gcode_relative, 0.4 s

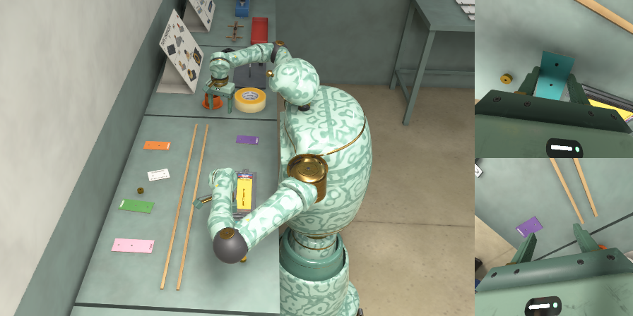R 398 -369 162, 0 -1 -100, 94 -34 0, 73. L 344 187 54, 1 0 -100, 15 -99 0, 54. Base. Camera 246 1274 1251, 4 -77 -64, -100 -6 1

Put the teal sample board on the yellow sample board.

T2 G91 G1 X-9.0 Y-71.5 Z31.4 A0.0 B0.1 C31.9 S44.0
